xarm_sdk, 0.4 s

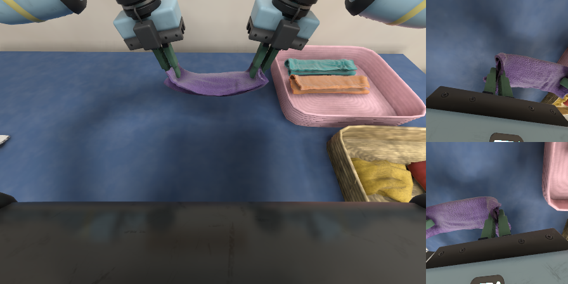R 531 -107 153, 0 18 -98, 0 -98 -18, 8. L 532 98 152, 0 -18 -98, 0 -98 18, 7. Base. Head 0 61. Camera 214 0 374, 48 0 -87, 0 -100 0
right.set_servo_cartesian([531.2, -107.2, 153.0, -169.6, 0.0, -0.1])
right.set_gripper_position(62)
left.set_servo_cartesian([532.2, 97.5, 152.1, 169.8, -0.1, -0.1])
left.set_gripper_position(56)
base.move(0.0, 0.0, 0.0)
head.move(0.1, 61.1)

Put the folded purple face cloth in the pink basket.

right.set_servo_cartesian([531.6, -107.5, 152.8, -169.4, 0.0, -0.1])
right.set_gripper_position(36)
left.set_servo_cartesian([532.6, 97.5, 152.0, 169.8, -0.1, -0.1])
left.set_gripper_position(40)
base.move(0.1, -59.2, 0.0)
